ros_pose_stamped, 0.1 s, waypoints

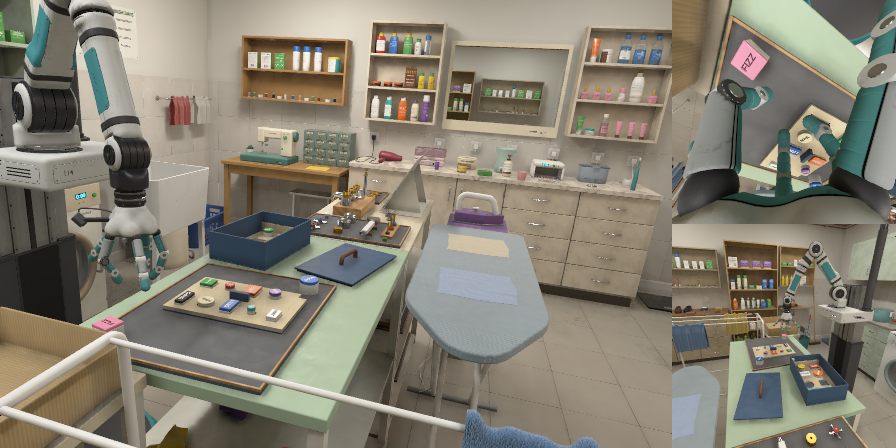R 432 -154 126, 2 -2 -100, 39 92 -1, 52, tips 0 -34 147, 113 -37 129, 20 27 147, -20 28 147, -113 -36 129. Base. Camera 1086 -906 519, -27 92 -27, 95 30 7
pose: {position: {x: 0.4316, y: -0.1545, z: 0.1255}, orientation: {x: 0.196, y: 0.980, z: -0.009, w: 0.012}}
gripper: {position: 0.0522}
thumb: {thumb_x: 0.0000, thumb_y: -0.0341, thumb_z: 0.1469}
index: {index_x: 0.1129, index_y: -0.0365, index_z: 0.1290}
middle: {middle_x: 0.0199, middle_y: 0.0272, middle_z: 0.1467}
ring: {ring_x: -0.0205, ring_y: 0.0278, ring_z: 0.1472}
little: {little_x: -0.1128, little_y: -0.0363, little_z: 0.1293}
base: {forward: 0.0000, left: 0.0000, turn_left: 0.000}

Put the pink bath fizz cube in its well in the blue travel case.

pose: {position: {x: 0.4272, y: -0.2041, z: 0.1075}, orientation: {x: 0.133, y: 0.991, z: -0.004, w: 0.005}}
gripper: {position: 0.0521}
thumb: {thumb_x: 0.0000, thumb_y: -0.0342, thumb_z: 0.1469}
middle: {middle_x: 0.0201, middle_y: 0.0273, middle_z: 0.1467}
ring: {ring_x: -0.0205, ring_y: 0.0280, ring_z: 0.1471}
little: {little_x: -0.1121, little_y: -0.0364, little_z: 0.1294}
base: {forward: 0.0002, left: -0.0002, turn_left: 0.000}
